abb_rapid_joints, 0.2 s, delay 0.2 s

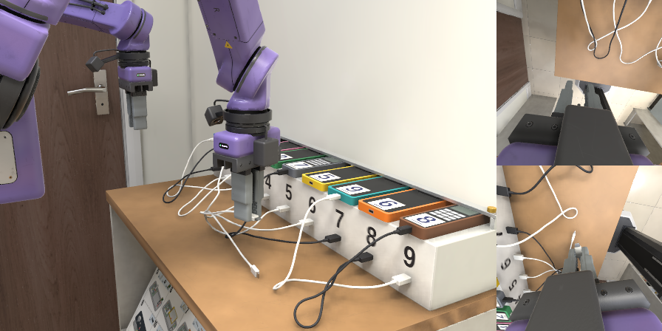R joints 152 15 18 125 -26 -43 123, 405 -179 114, 0 0 -100, -94 -33 0, 11. L joints 157 69 27 134 -46 -94 79, 370 273 172, 0 0 -100, 0 -100 0, 26. Torso joints 774. Base. Camera 73 -811 387, 45 85 -27, 88 -47 0
T_ROB_R: MoveAbsJ [151.9,14.8,18.3,125.3,-25.7,-42.8,122.6], vmax, fine, tool0;
T_ROB_R: g_MoveTo 10.9;
T_ROB_L: MoveAbsJ [157.5,68.7,26.9,133.6,-45.5,-93.8,79.1], vmax, fine, tool0;
T_ROB_L: g_MoveTo 25.7;
Set_torso [774.2];
Set_base [0.0,0.0,0.0];

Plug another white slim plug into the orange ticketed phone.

T_ROB_R: MoveAbsJ [146.4,26.4,21.3,116.0,-33.3,-55.6,97.8], vmax, fine, tool0;
T_ROB_R: g_MoveTo 0.0;
T_ROB_L: MoveAbsJ [157.4,68.6,26.8,133.6,-45.7,-93.7,79.2], vmax, fine, tool0;
Set_torso [775.0];
Set_base [-0.1,0.0,0.0];
